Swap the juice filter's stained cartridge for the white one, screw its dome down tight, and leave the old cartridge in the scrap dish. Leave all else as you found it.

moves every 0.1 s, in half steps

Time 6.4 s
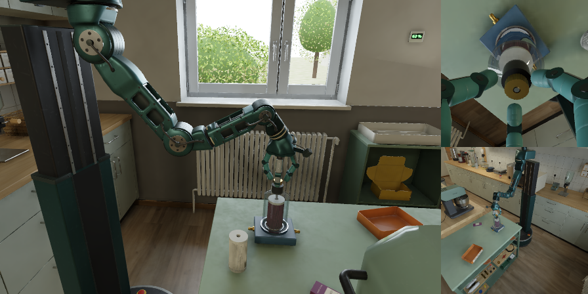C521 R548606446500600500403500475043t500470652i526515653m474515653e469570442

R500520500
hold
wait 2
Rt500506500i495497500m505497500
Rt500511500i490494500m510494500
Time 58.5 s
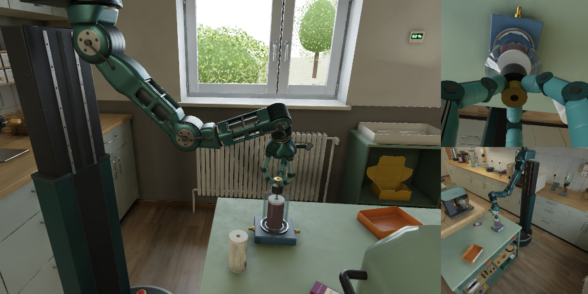C521 R548608446501600499464499407021t500482651i515509650m482510651e476564437

R498500498502374502500
R498498496500374502500
R498498496502398502500
R498498496502446502500i480487487m521486487
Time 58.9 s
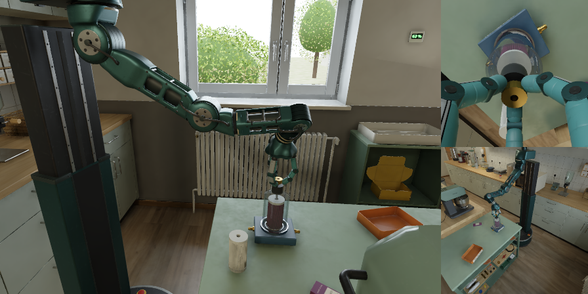C521 R548608446500600501539501408021t500482651i515509650m482510651e488549436

R498498496i480487487m521486487
Ri480487487m521486487
Ri480487487m521486487
Rt500509496i489493494m511492494
R498500496500504500500t500499500i499500500m501500500
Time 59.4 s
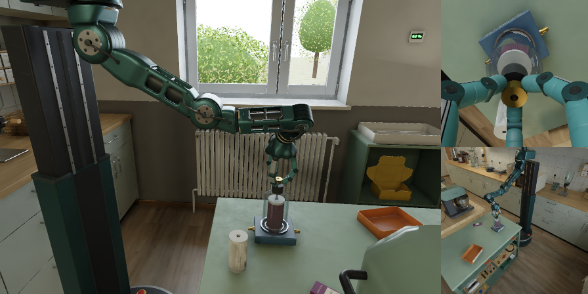C521 R548608446500600501541501409022t500481651i516509651m482510651e490547436

R498498496500508500500i501500500m499500500
R498498496500512500500t500499500i501501500m499501500
R500500496498536500500t500499500m499501500
R500502496498576500500
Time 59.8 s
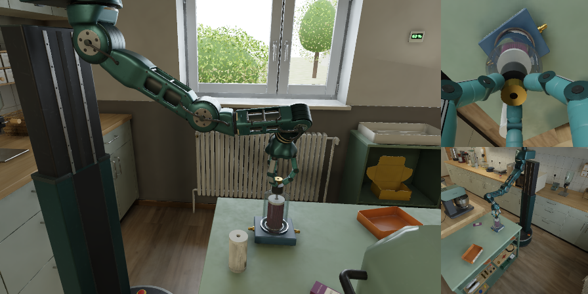C521 R548607446500600500529500404027t500478652i518510651m480511651e488550435

R498500498500608500500t500501499m500500499
R498500500500620500500m501499500
R498500502500622500500
R498500502500620500500t500503499
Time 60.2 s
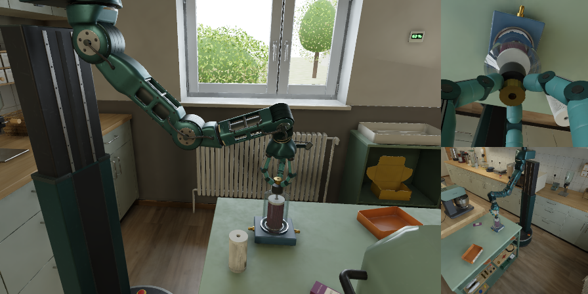C521 R548608445500600500461500408027t500477652i518510651m481511651e476564437

R498500502500620498500
R500500502500620498500
R500500502500594498500t500502499
R500500500500548498500
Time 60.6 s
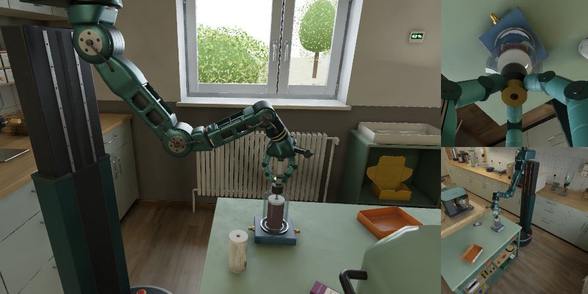C521 R548607446501600500403501474026t500479651i518510651m481511651e468570442

R500500500500514500500
Rm501499499
hold
Ri497498499m504498499
Rt500508497i487493494m513492494
